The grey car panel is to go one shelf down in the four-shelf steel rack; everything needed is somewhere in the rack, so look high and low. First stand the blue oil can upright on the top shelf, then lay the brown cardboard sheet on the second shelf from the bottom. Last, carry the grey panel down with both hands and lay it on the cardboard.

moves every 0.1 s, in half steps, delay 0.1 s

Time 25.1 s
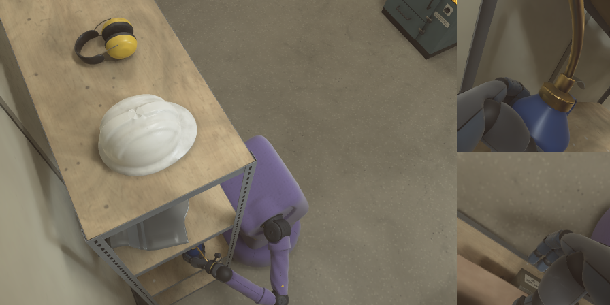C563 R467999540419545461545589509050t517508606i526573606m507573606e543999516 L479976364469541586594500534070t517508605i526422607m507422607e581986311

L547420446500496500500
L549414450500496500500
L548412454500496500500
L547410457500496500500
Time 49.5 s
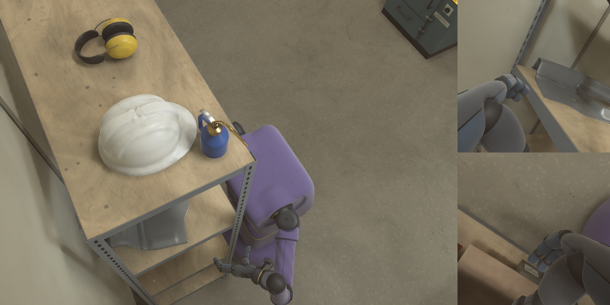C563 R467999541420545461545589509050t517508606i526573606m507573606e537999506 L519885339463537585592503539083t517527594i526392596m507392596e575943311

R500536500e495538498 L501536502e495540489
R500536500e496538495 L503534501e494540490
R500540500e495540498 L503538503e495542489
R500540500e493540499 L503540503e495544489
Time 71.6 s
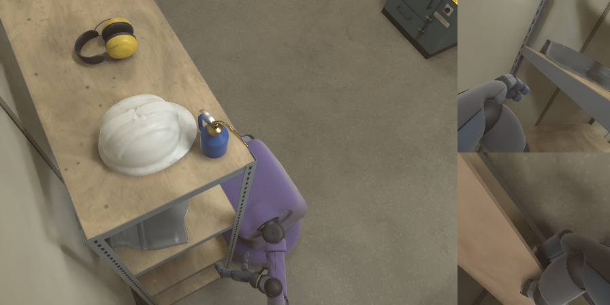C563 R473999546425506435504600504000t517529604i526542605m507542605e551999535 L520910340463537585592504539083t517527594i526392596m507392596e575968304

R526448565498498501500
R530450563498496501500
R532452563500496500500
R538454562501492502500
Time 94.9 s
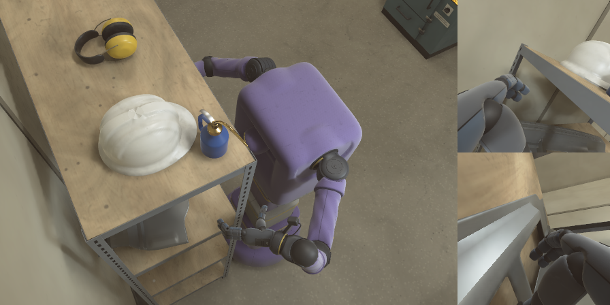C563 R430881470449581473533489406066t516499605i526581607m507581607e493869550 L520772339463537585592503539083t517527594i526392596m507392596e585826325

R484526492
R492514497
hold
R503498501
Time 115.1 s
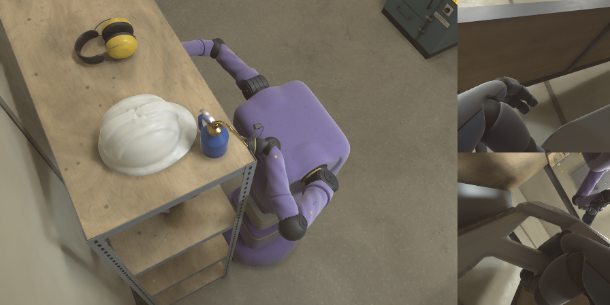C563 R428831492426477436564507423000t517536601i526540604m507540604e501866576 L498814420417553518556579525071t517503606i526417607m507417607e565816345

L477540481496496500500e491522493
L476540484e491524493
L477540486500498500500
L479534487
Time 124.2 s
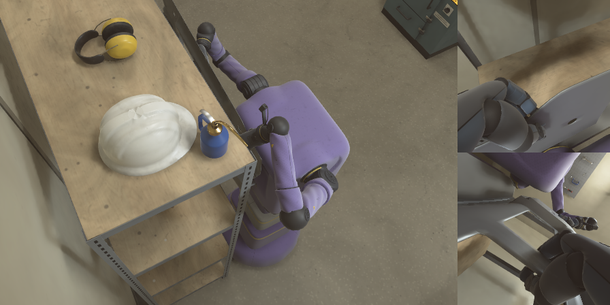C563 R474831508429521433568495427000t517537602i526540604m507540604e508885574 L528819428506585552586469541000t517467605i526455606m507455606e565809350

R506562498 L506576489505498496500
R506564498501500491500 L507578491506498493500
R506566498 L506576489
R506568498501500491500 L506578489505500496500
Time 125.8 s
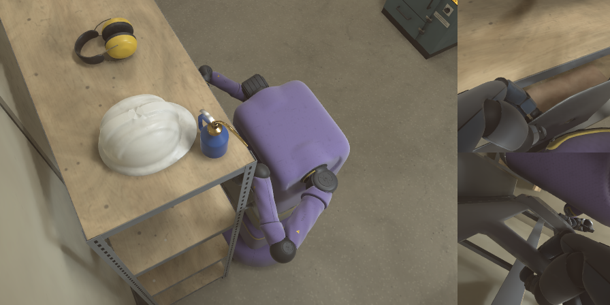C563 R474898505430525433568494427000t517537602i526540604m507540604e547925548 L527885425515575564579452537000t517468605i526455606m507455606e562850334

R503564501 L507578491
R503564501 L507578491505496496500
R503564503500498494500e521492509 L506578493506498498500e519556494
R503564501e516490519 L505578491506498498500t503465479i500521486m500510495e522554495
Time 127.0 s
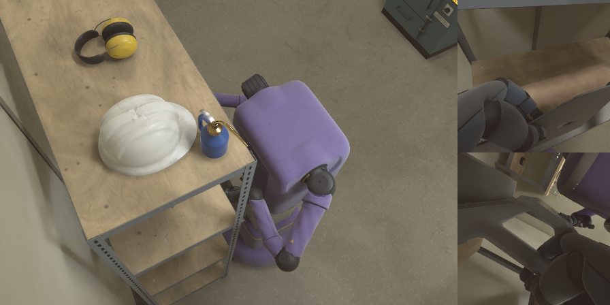C563 R469945502431527433568493427000t517537602i526540604m507540604e554927541 L522932423505572570582457538000t517467605i526455606m507455606e572883334

R503480503 Le506498498
hold
L506498493502498499500
hold
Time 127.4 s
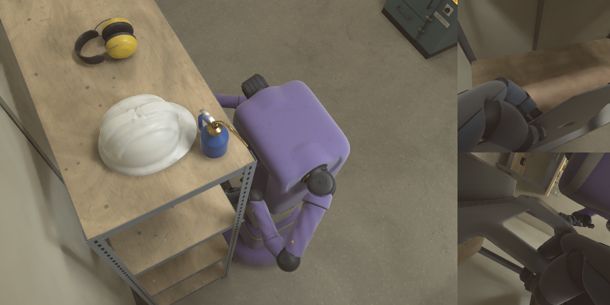C563 R469946502431527433568493427000t517537602i526540604m507540604e554927541 L522933423504571570582457539000t517467605i526455606m507455606e573884334

hold
R487482495498498496500 L492500486497498508500
R469484487 L477504481492498518500
R456486481497498497500 L465506478489498526500
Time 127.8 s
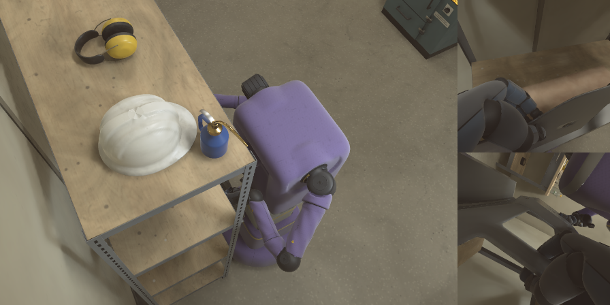C563 R468946502431527433568493427000t517537602i526540604m507540604e552927541 L521933422502572569583460539000t517467605i526455606m507455606e573885334

R450488477 L462506476486496529500e502514506
R447488476497496499500 L462506475483496533500e501516508
R450484477 L465504478483496533500e501518508
R452482478 L465504478481496534500
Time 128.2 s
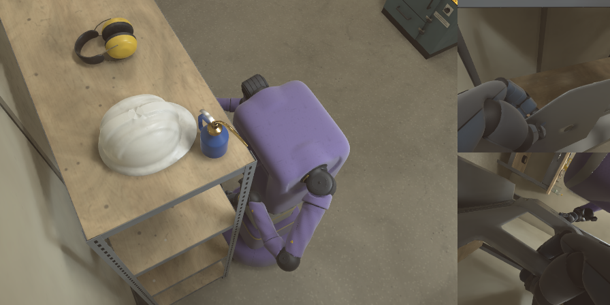C563 R457948497431525432569493428000t517537602i526540604m507540604e542929539 L512935418486577562588482543000t517466605i526455606m507455606e574888335

R455482479497498497500 L468504479481496532500
R456482481497496499500 L470504480481498532500
R455482479497496499500 L468504481479498532500
R450482477497498499500 L466506481479496532500e496522517
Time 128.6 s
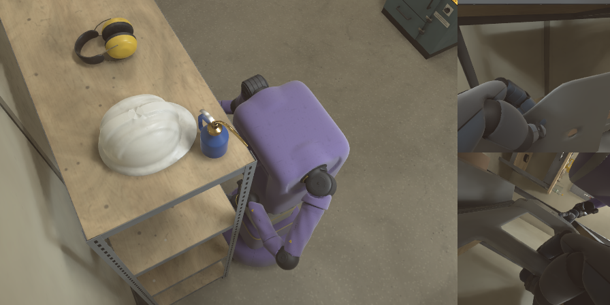C563 R446949492432523430571494429000t517537602i526540604m507540604e531929536 L503936414466580550588508546000t518466605i526454606m507454606e574893338

R447482476497498499500 L465506482476496531500e492520518
R445484475497496499500 L463506483475496529500e489520522
R443486476497496499500 L463508483475494529500i500523485m500514493e486522525
R443488476497496499500 L462512485473492528500e482524529
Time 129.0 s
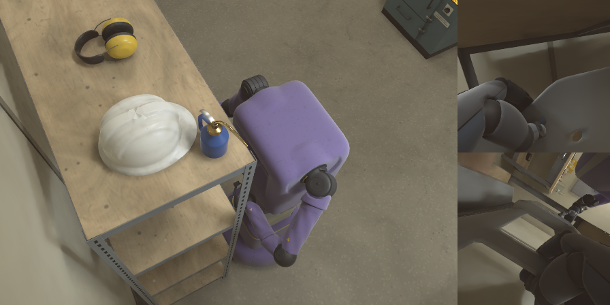C563 R435951487433520429572495431000t517537602i526540604m507540604e518927532 L493938411448578536582534545000t518465605i526453607m507453607e573898342

R448492478497496499500 L464520486471492525500e479524532
R469510489496500502500 L476536488476494514500e483522533
R496524500495502504500 L491550495481496501500e488520529
R522516511495502504500 L515536505493498488500t500467480i500525483m500515492e493510514
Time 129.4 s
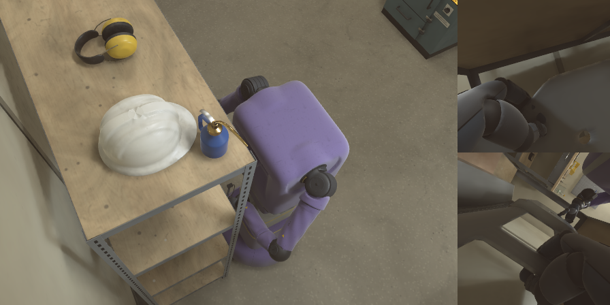C563 R425955483433516427573496432000t517537602i526540604m507540604e505922527 L485944408436574518573553542000t520465605i526452607m507453607e569903348

R534498519495500504500 L535514516505500474500e496498500
R543494521495498504500 L542504519511500468500e497490493
R543494521493498505500 L540504518511500468500e495488493
R546492522492496507500 L542506519512500467500e495490493
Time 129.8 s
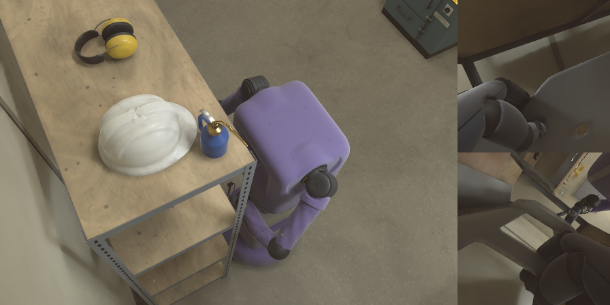C563 R430958486432509427573499432000t517537602i526540604m507540604e509924528 L490949410448583519580540545000t519464604i526453607m507453607e568903349

R551494525491496510500 L547508520512500465500e496492495
R556502527491498510500 L555518523512502465500t500470481i500525483e499498498
R559502528490498513500 L557520524511502468500e503502501
R554502526492498512500 L552520522511500474500e503504501
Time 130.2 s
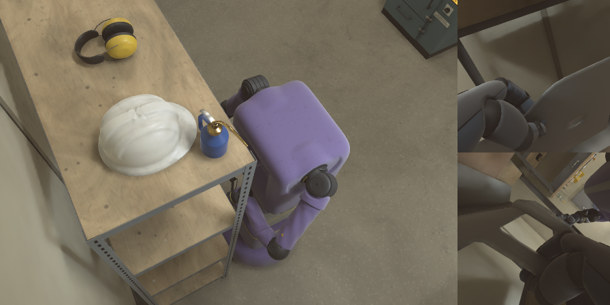C563 R439958491432498426574502432000t517537602i526540604m507540604e518927531 L499951416469591527587515547000t519464604i526453607m507453607e567902349

R542502519495496509500 L543518515507500480500
R526500511497496503500 L526512507503500486500
R512498504
hold
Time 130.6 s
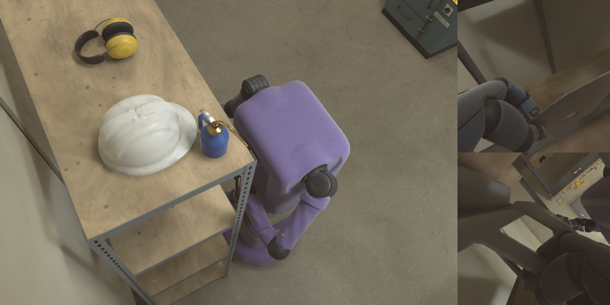C563 R447959496433489426574505433000t517537602i526540604m507540604e524928532 L507954420482593532588501547000t518466605i526454606m507454606e568903349

hold
R506500500t502513494i500489494m500495497
Rt501500500i500499500m500499500
Rt500498500i500502500m500502500
Rt500497500i500504500m500504500
Rt500489501i500514500m500513500
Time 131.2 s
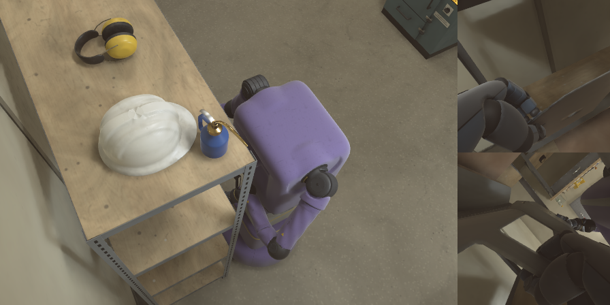C563 R447959496433489426574505432000t517535602i526542605m507542605e524928532 L508954420482593532588501547000t517467605i526454606m507454606e567903349

Rt500471502i500526500m500525500
Rt500465503i500538500m500541499
Rt500476502i500528501m500538497 Lt502466480i500523485m500513494
Ri500515501m500531495
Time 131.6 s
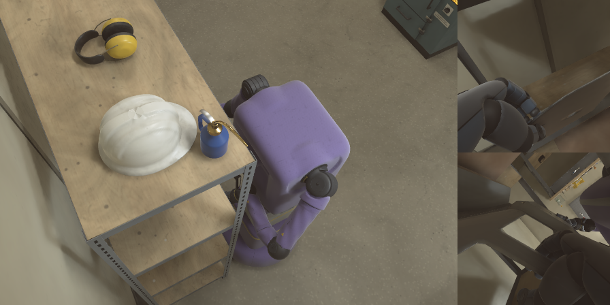C563 R447959496434489426574505433037t517513605i526565606m507565606e523928533 L508954420483593532588500547000t517467605i526454606m507454606e568903349

Rt500497500i500502501m500519495
hold
Rt500499500m500510497 L502502495503498497500
R509498507m500507497
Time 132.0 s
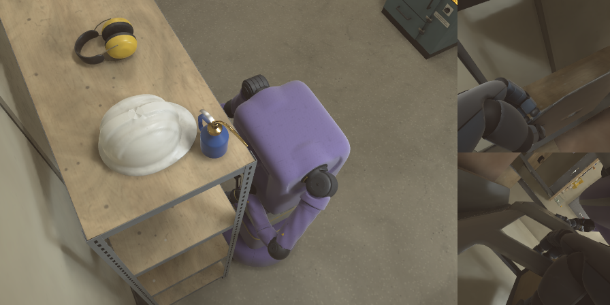C563 R447959496434489426574504433071t517501606i526587605m507587605e523928533 L508954420483593532588500547000t517467605i526454606m507454606e568903349

R522500521m500506498
R537502537m500504498
R548506549m500503499
R554506554503500501500m500496501e540500523
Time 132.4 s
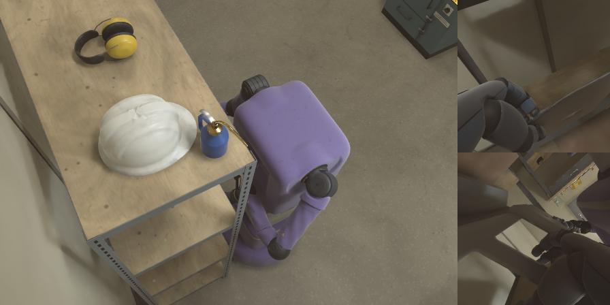C563 R451960500434490426574504433072t517500606i526588605m507588605e527928535 L508954420482593532588500547000t517467605i526454606m507454606e568903349

R560506553507500501500m500494502
R566504545515498505500m500495501
R570502539525496509500m500497501
R571500531533494512500
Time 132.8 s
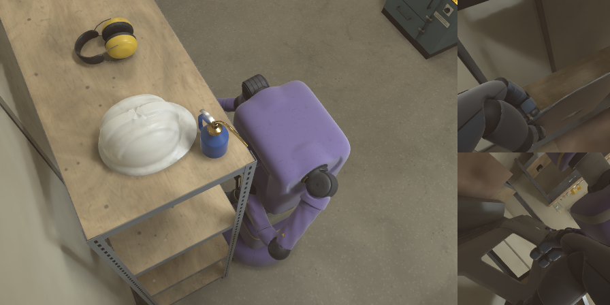C563 R463962511434493425574509434066t517500606i526581606m507581606e538928541 L508954420482593532588500547000t517467605i526454606m507454606e568903349

R570500523538494515500m500499500
R563496517540494514500e577482518
R557492513540494514500
R543486511540492514500
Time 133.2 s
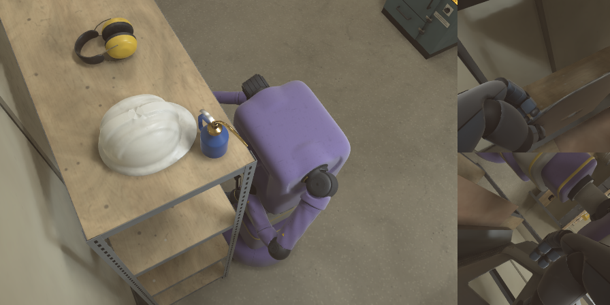C563 R478963517438508422575534443064t517500606i526580607m507580607e555924547 L508954420482593532588500547000t517467605i526454606m507454606e568903349

R530478505540492514500
R515468500539492512500
R505462496541492511500
R495458493541490511500e503484523
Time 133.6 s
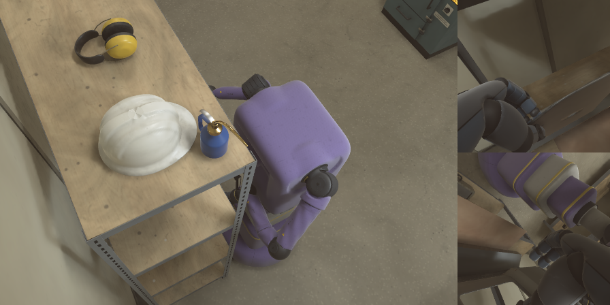C563 R485959518440525424573555461064t517500606i526580607m507580607e565919552 L508954420482593532588500547000t516467605i526454606m507454606e568903349

R490456491539490512500e492488523
R487454490539490512500e481488527
R487452490541490509500e469488530
R485450489542490507500
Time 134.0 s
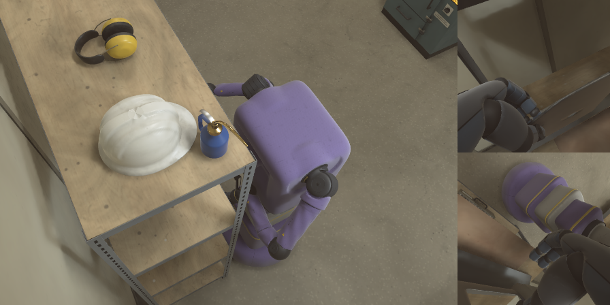C563 R482951517443543430570570486064t517500606i526580607m507580607e564916557 L508954420482593532588500547000t516467605i526454606m507454606e568903349

R482450488541490505500
R478448488540488503500
R476448488539488501500e399466543
R477452490537488500500e391446551
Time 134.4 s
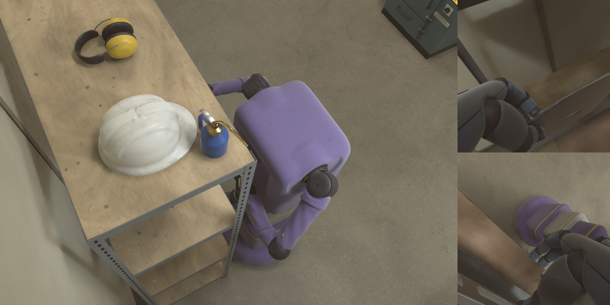C563 R478941515446561441567573514064t517500606i526580607m507580607e551913564 L508954420482593532588500547000t516467605i526454606m507454606e568903349

R481458490530490501500e398436546
R489470494522494500500e427450528
hold
hold
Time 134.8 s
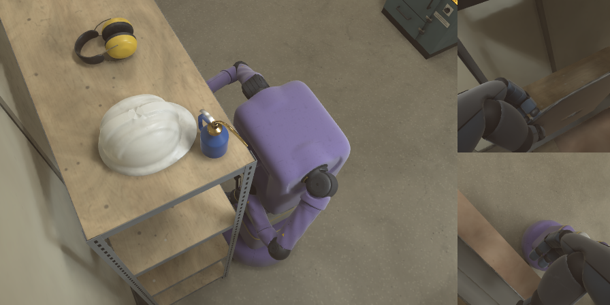C563 R474933514450573453565567535064t517500606i526580607m507580607e530901573 L508954420482593532588500547000t516467605i526454606m507454606e568903349

R504498498
hold
R498508494t500511500i500489500m500489500
R491526489501498497500t500509501i500494500m500497500 Lt504466480
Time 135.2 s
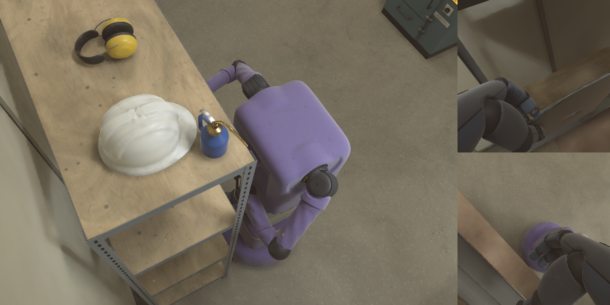C563 R474933514450573454565567535064t517500606i526580607m507580607e530901573 L508954420482593532588500547000t516467605i526454606m507454606e568903349

R487538484t500503500i500497500m500497500
R484540481502500499500t500502500i500495500m500495500
R483536479i500495500m500495500
R484530481
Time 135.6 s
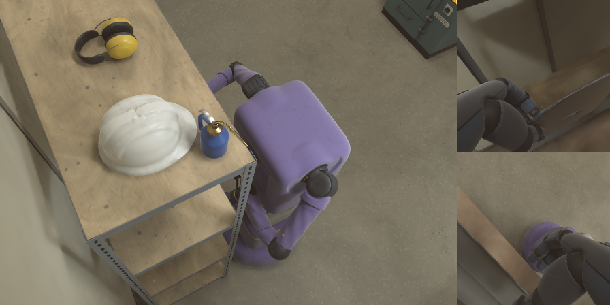C563 R470940511451574454566566536052t517507606i526574607m507574607e526903571 L508954420482593532588500547000t516467605i526454606m507454606e568903349

R488520486t500502500
R495508493t500502500
Rt500503500
Rt501512499i500490498m500494499
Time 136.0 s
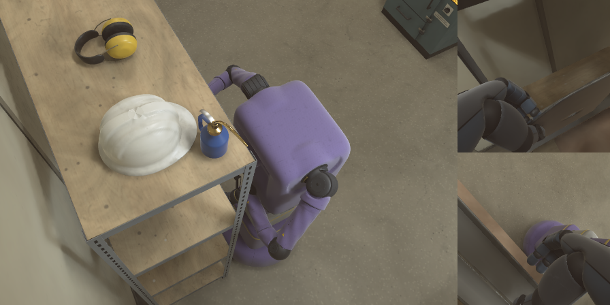C563 R467945508451574454566566537045t517509606i526570607m507570607e523905569 L508954420482593532588500547000t516467605i526454606m507454606e568903349

Rt500501500i500499500m500499500
hold
Rt499503500i500496500m500496500
Rt500504500i500495500m500495500
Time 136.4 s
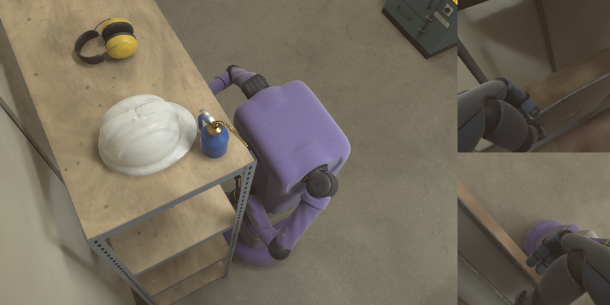C563 R467945508451574454566566536038t517514606i526567607m507567607e524905569 L508954420482593532588500547000t516467605i526454606m507454606e568903349

hold
Rt500505500i500495500m500495500
Rt500505500i500495500m500495500
Rt500505500i500495500m500495500
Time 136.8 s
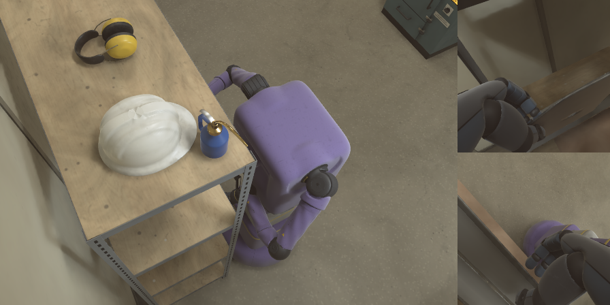C563 R467945508451574454566566536029t517518606i526562607m507562607e524905569 L508954420482593532588500547000t516467605i526454606m507454606e568903349

Rt500505500i500495500m500495500
Rt500505500i500495500m500495500
Rt500505500i500495500m500495500
Rt500506500i500495500m500495500
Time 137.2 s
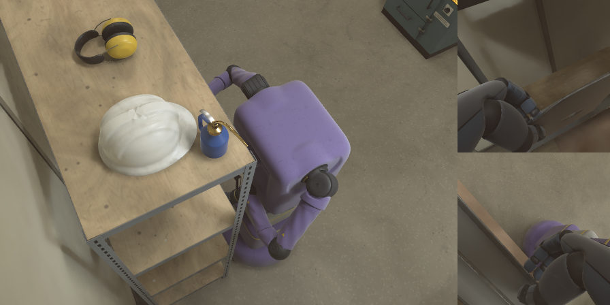C563 R467945508451574454566566536016t517523606i526555607m507555607e524905569 L508954420482593532588501547000t516467605i526454606m507454606e568903349

Rt500506500i500495500m500495500
Rt500506500i500495500m500495500
Rt500506499i500495500m500495500 Lt505466480
Ri500495500m500495500
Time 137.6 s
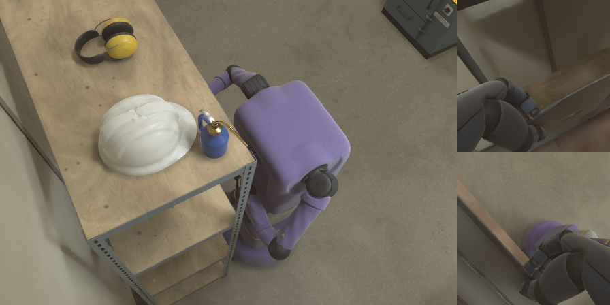C563 R467945508451574454566566536004t517530606i526549607m507549607e524905569 L508954420482593532588501547000t516467605i526454606m507454606e568903349

Rt500508497i500496498m500498499
Rt502521491i500488493m500494496
Rt504533482i500480486m500489493
Rt505534480i500478485m500488493
hold
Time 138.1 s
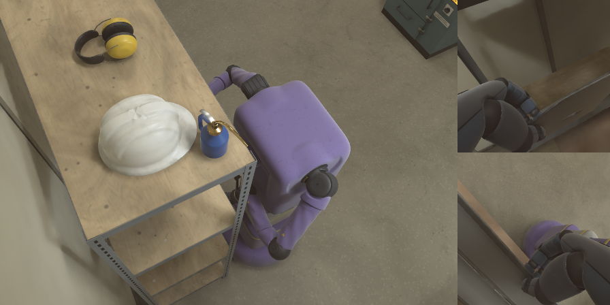C563 R467945508452575454566565537000t517534605i526547606m507547606e523905569 L508954420482593532588500547000t517467605i526454606m507454606e568903349

L502502499t504473486i500518489m500510495
Lt501490497i500506497m500503499
Lt500501500i500499500m500499500
Lt500503500i500497500m500497500
Lt500504500i500495500m500495500
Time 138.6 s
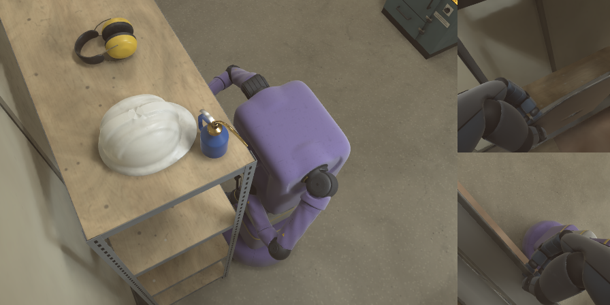C563 R468946508452575454567565537000t517535605i526547606m507547606e523905569 L508955420483593532588500547002t517469605i526452606m507452606e568903349

Lt500516500i500484500m500482500
Lt500519500i500484500m500481499
Lt500513500m500486500
Rt504531482i500477485 Lt500505500i500495500m500495500
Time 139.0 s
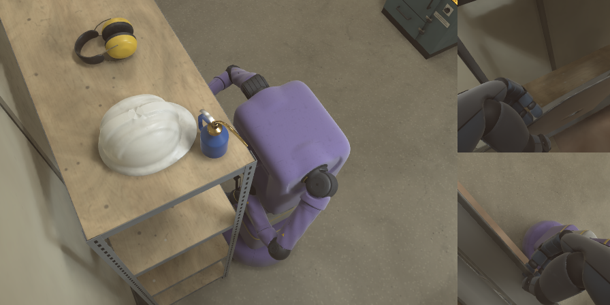C563 R468946508452575454567565537000t517535605i526547606m507547606e523905569 L508955420484593533588499548032t517484605i526437606m507437606e568903349

hold
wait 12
L504496500
L506484500504500498500
L509470501507500495500
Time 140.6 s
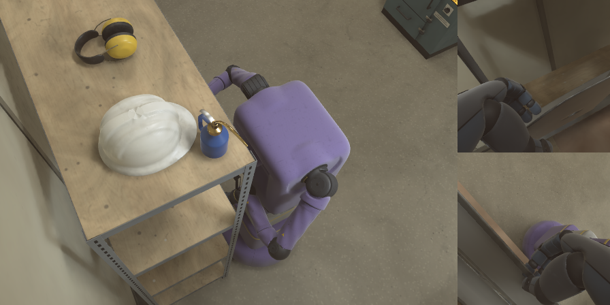C563 R467946508452575454567565537000t517535605i526547606m507547606e523905569 L508955420484593533588498548037t517486606i526434607m507434607e568903349

L513458501510500492500
L515452500511498491500
L517448500513498490500e498474479
L521448498513500490500
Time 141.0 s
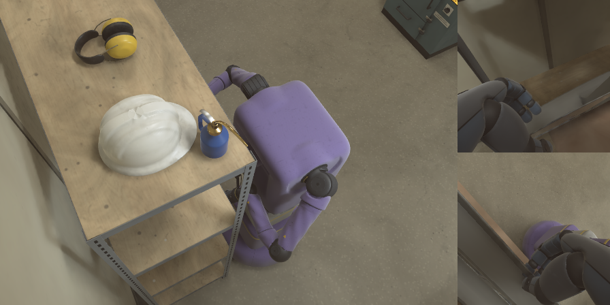C563 R467946508452575454567565537000t517535605i526547606m507547606e523905569 L511946420489591540587489548037t517486606i526434607m507434607e568900346

L523452493510500492500
R504496500 L529456491508500493500
R518502508 L528458489509500494500
R529510514 L524464490509500494500
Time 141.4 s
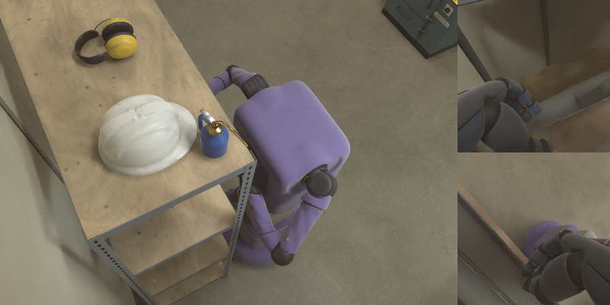C563 R468946508452575454567565536000t517535605i526547606m507547606e523905569 L515936419494588547586481547037t517486606i526434607m507434607e569895342

R541516520 L515476494
R546520522
R547524524 L502498499
R547526524499500503500
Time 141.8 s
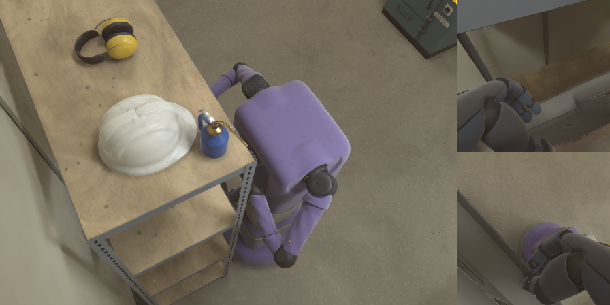C563 R476950513452575454566565536000t517535604i526547606m507547606e532903572 L518932419496587550586478546037t517486606i526434607m507434607e571893339

R544528523
R543530521499500503500
R541530520498500505500t504529483i500477484m500487493
R541532520498500505500
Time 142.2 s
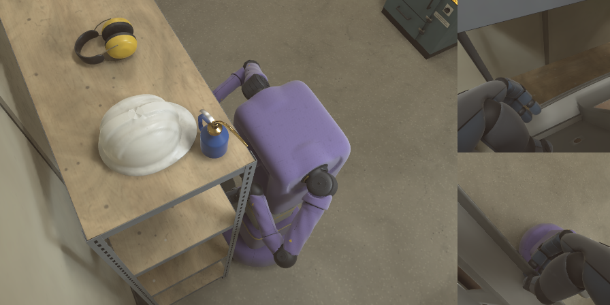C563 R486957518450573453566567535000t517536604i526547606m507547606e545901575 L518932419496587549586478546037t517486606i526434607m507434607e571893339

R539534521498500505500
R538536519497500508500
R533540517497500508500
R522542511497498508500
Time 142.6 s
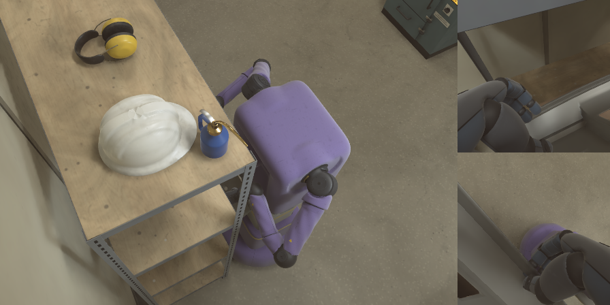C563 R494965522447570452562570534000t517536604i526547606m507547606e558899575 L518932419496587549586478546037t517486606i526434607m507434607e571893339

R500538500497500508500
R474532485495500509500
R457518474
R449508471t505528484i500475482m500486492
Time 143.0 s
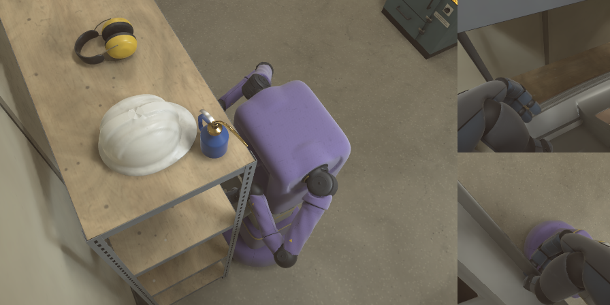C563 R492974521444566450559574532000t517536604i526548606m507548606e561901572 L518932419496587549586478546037t517486606i526434607m507434607e571893339

R449504471499500503500
R449504471499500503500
R449500471
R449500471499500503500
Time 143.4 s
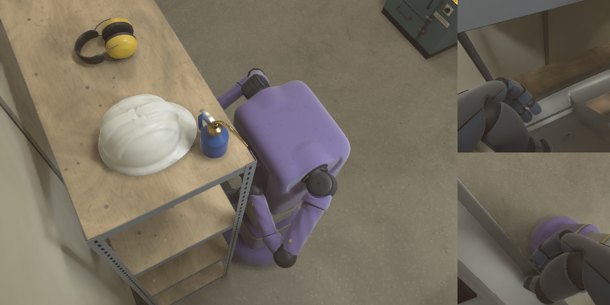C563 R481977515443565449558575532000t517537604i526548606m507548606e552909568 L518932419496587549586478546037t517486606i526434607m507434607e571893339

R452502472499500503500
R453502474
R458498476
R464498480499500503500t505527485m500485492e473520476
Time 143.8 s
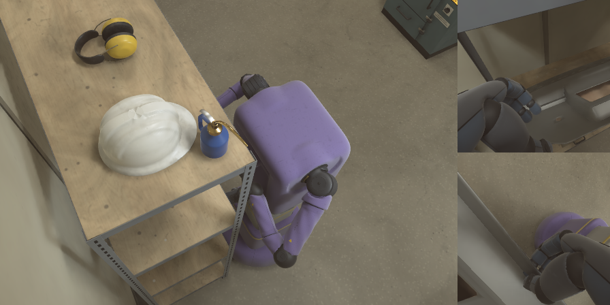C563 R471978510443564449557576531000t517537604i526548606m507548606e543914563 L518932419496587549586478546037t517486606i526434607m507434607e571893339

R479496487
hold
R504492498500500500500
R504492500
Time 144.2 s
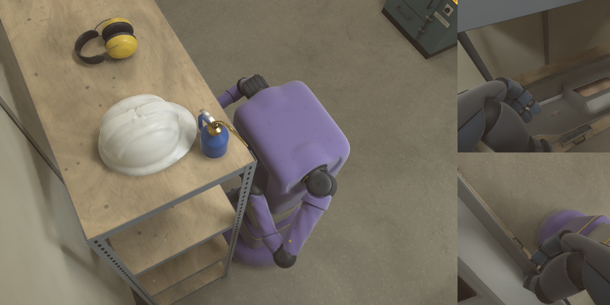C563 R466979507442563449556577531000t517537604i526548606m507548606e539917560 L517932419496587549586478546037t517486606i526434607m507434607e571893339

R506496500
R513510505499500503500
R521528509497500503500
R527542513498500505500
R529550514498500505500
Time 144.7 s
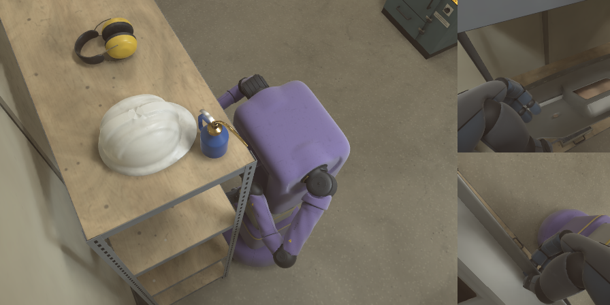C563 R468983508441562448555578530000t517537604i526548606m507548606e541917560 L518932419496587549586478546037t517486606i526434607m507434607e571893339

R528554515496500506500
R528556515496498506500
R528556515496498506500
R525558514495498504500t504526485i500473480m500483490
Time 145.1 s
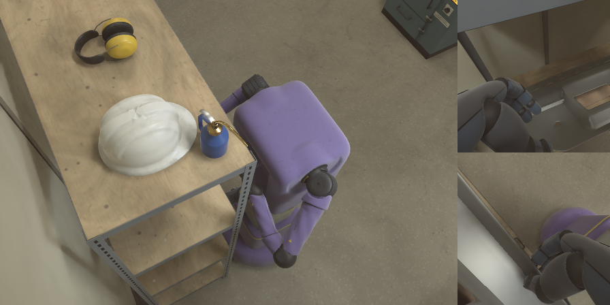C563 R474995511438558446551581528000t517537604i526549607m507549607e547918558 L518932419496587549586478546037t517486606i526434607m507434607e571893339

R522558511495498504500
R516556508496500506500
R511550506498500505500t505525486i500472479
R506538504499500503500
